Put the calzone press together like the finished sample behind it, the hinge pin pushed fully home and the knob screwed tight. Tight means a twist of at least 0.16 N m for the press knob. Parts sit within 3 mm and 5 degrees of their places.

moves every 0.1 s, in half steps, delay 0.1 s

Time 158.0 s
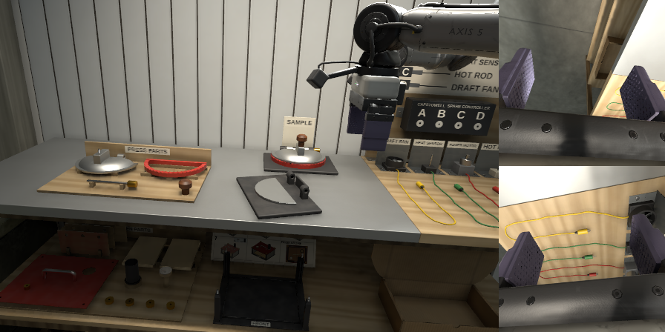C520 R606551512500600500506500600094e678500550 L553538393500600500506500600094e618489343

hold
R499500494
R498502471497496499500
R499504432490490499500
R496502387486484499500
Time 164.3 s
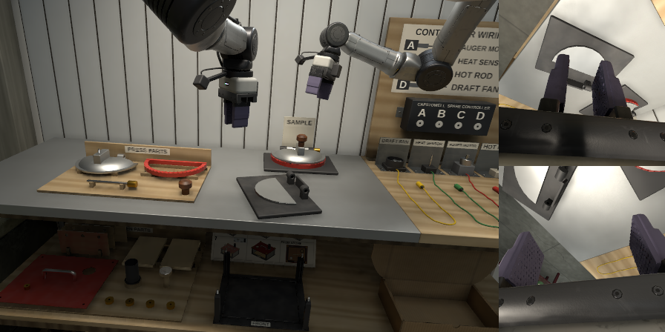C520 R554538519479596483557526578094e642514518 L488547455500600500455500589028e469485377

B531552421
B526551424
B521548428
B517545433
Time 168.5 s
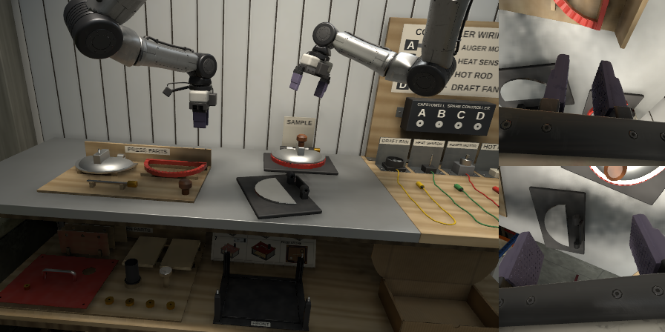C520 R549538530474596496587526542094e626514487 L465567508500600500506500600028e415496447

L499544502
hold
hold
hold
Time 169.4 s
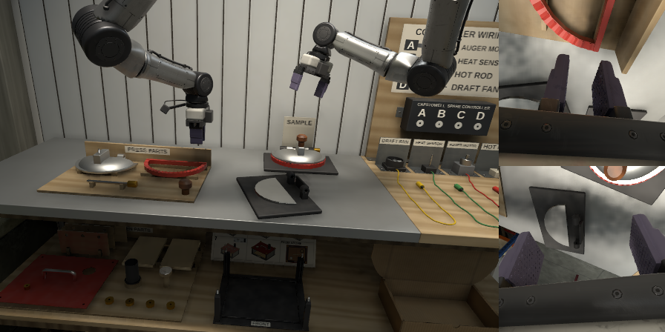C520 R549538530474596496587526542094e626514487 L460579511500600500507500600028e419500448

L426562530500502500500
L435564527500502500500
L458562516
L482554507
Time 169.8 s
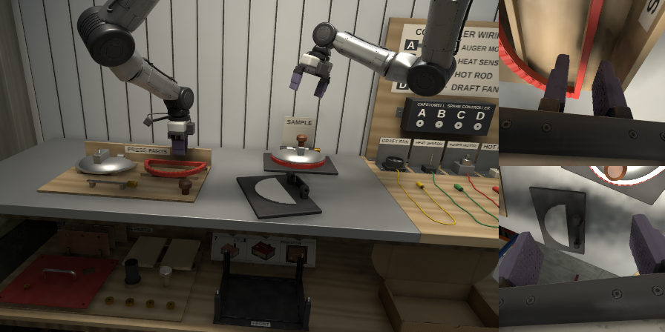C520 R549538530474596496587526542094e626514487 L445592517500600500509500600028e420501453

L497532500
hold
hold
L500500500500500500472
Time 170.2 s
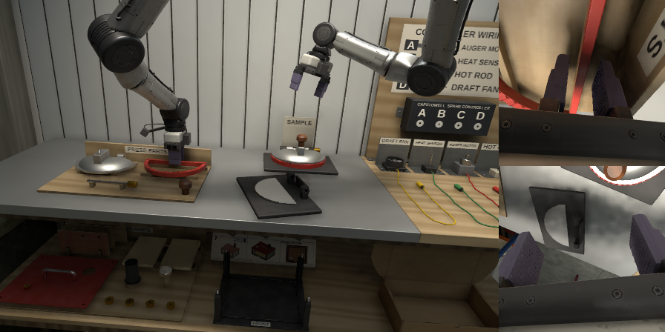C520 R549538530474596496587526542094e626514487 L443599518500600500509500600028e424504455

hold
L500500500
hold
hold
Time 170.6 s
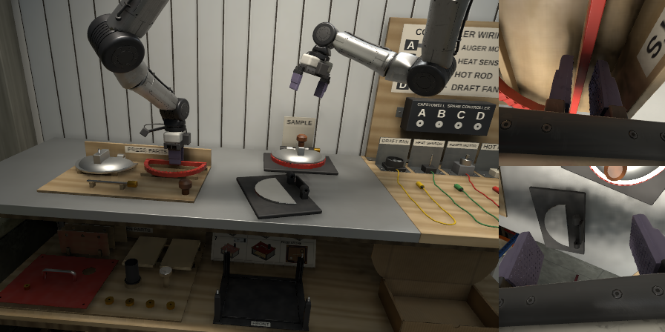C520 R549538530474596496587526542094e626514487 L443599518500600500509500600016e424504455

hold
hold
hold
L501470498
L508440496500504500500
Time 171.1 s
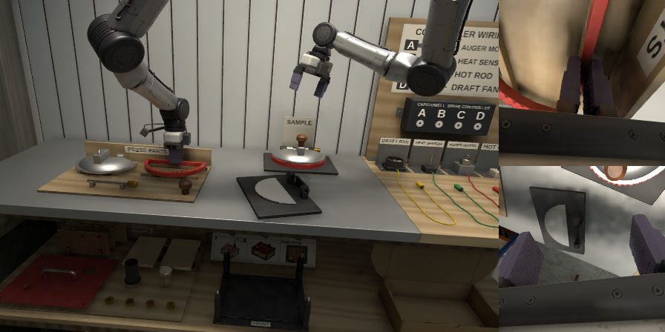C520 R549538530474596496587526542094e626514487 L443599518500600500509500600008e424504455

L531426481500514500500
L564434463500524500500
L595460445499534502500e491492481
L607486439499540502500e509510487
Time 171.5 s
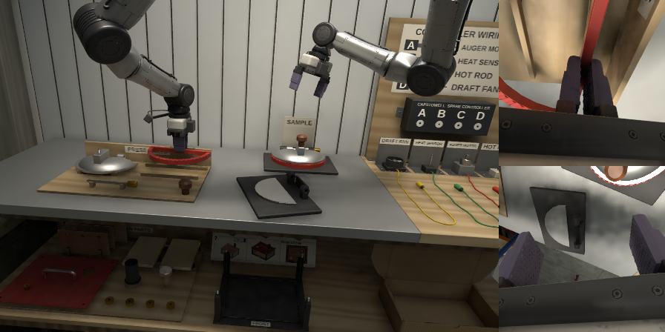C520 R549538530474596496587526542094e626514487 L449586514500600500517500598008e418499451

L612502438498540499500
L613504437498540499500
L611504437500542500500
L612504436500542500500
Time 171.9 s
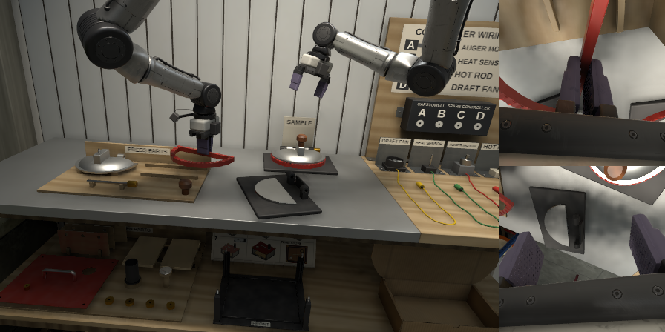C520 R549538530474596496587526541094e626514487 L472585501499600500544500590008e422503448

L611504437498540499500e545536493
L611502437498540499500e550536497
L611502437500540500500e556538499
L611502437500542500500e562538496
